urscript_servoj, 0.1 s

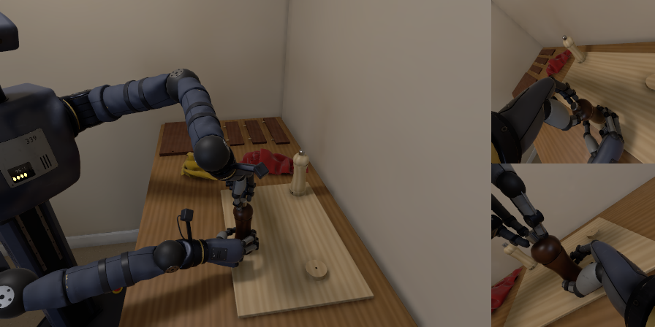R joints 50 -2 -63 60 -121 18 -120, 612 239 934, -10 93 -36, 99 11 0, 39, tips 16 18 124, 26 71 125, 7 73 126, -10 43 56, -22 42 51. L joints 107 22 -114 71 86 -108 137, 609 242 1047, 0 1 -100, 9 -100 -1, 27, tips 15 -25 124, 24 -68 126, 6 -68 126, -10 -40 66, -22 -39 59. Torso joints 704. Base. Camera 929 -285 1537, -43 74 -52, 86 50 -1
servoj([0.8794, -0.0366, -1.0974, 1.0506, -2.1158, 0.3098, -2.0968]) # right
rq_move(151) # right
set_thumb([0.016, 0.018, 0.124]) # right
set_index([0.026, 0.071, 0.125]) # right
set_middle([0.007, 0.073, 0.126]) # right
set_ring([-0.010, 0.043, 0.056]) # right
set_little([-0.022, 0.042, 0.051]) # right
servoj([1.8696, 0.3899, -1.9850, 1.2451, 1.4996, -1.8822, 2.3941]) # left
rq_move(182) # left
set_thumb([0.015, -0.025, 0.124]) # left
set_index([0.024, -0.068, 0.126]) # left
set_middle([0.006, -0.068, 0.126]) # left
set_ring([-0.010, -0.040, 0.066]) # left
set_little([-0.022, -0.039, 0.059]) # left
set_torso([0.704])
set_base([0.000, 0.000, 0.0000])

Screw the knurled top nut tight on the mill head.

servoj([0.8776, -0.0386, -1.1105, 1.0329, -2.1016, 0.3026, -2.1152]) # right
rq_move(190) # right
set_thumb([0.012, 0.057, 0.111]) # right
set_index([0.022, 0.050, 0.119]) # right
set_middle([0.006, 0.053, 0.118]) # right
set_little([-0.021, 0.041, 0.051]) # right
servoj([1.8670, 0.3875, -1.9855, 1.2365, 1.4986, -1.8800, 2.3856]) # left
rq_move(184) # left
set_thumb([0.015, -0.026, 0.124]) # left
set_index([0.024, -0.067, 0.126]) # left
set_middle([0.006, -0.066, 0.126]) # left
set_little([-0.021, -0.039, 0.059]) # left
set_base([0.000, 0.000, -0.0001])
